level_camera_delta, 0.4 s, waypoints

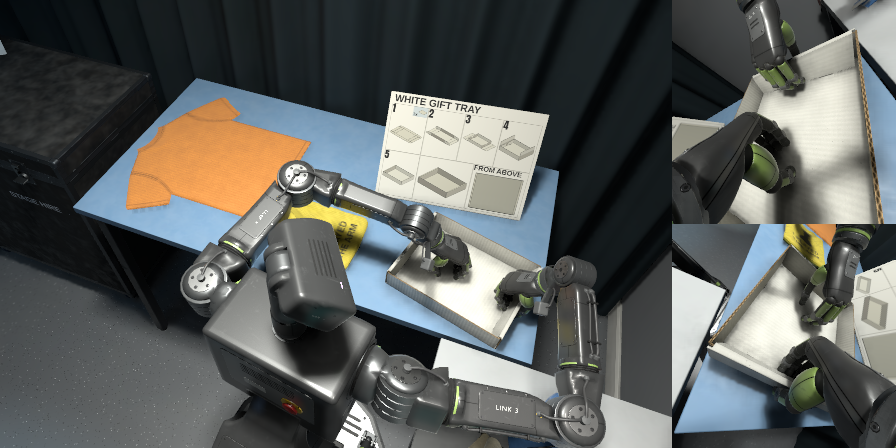R 446 1070 603, 13 98 -12, -74 17 65, 20, tips 15 29 123, 20 63 124, 4 66 125, -13 66 121, -27 65 109. L 305 1075 707, 1 100 1, -100 1 2, 31, tips 12 -24 123, 21 -69 124, 4 -70 125, -12 -72 121, -28 -74 110. Base. Camera 1892, 1 78 63, 100 -1 0

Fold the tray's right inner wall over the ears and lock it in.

R502500500500500500485t504531487i500486495m501492497r500495498l500500500 L499513501500500501485t504496500i500501500m500500500r500500500l500500500 B500500500
